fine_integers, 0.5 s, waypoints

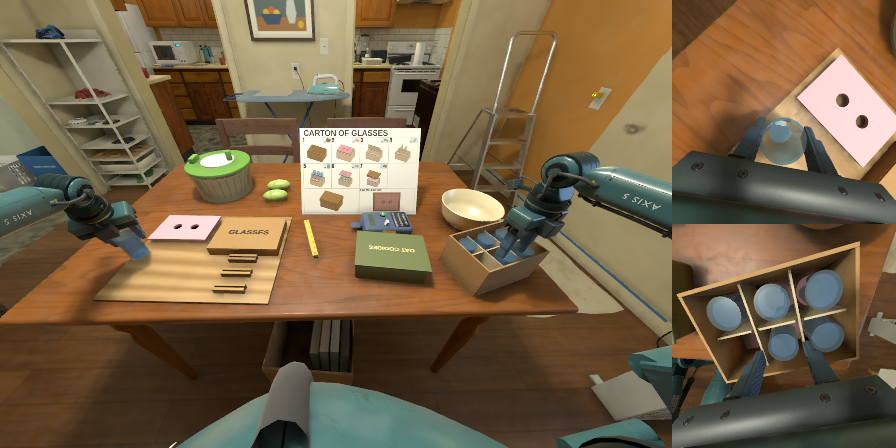R 418 -498 871, -2 2 -100, 16 -99 -2, 52. L 648 477 844, 35 14 -93, 39 -92 1, 50. Base. Head -9 40. Camera 114 -14 1270, 76 -13 -64, -16 -99 0
41774,-49826,87123,-31113,-2509,234,5234,64831,47666,84380,-29595,-6044,-5872,4980,0,0,0,-1636,6969

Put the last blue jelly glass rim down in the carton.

41551,-46815,94106,-28420,-800,753,6234,63362,44467,93615,-32439,-7448,-4605,3982,-3,3,0,-1643,6971
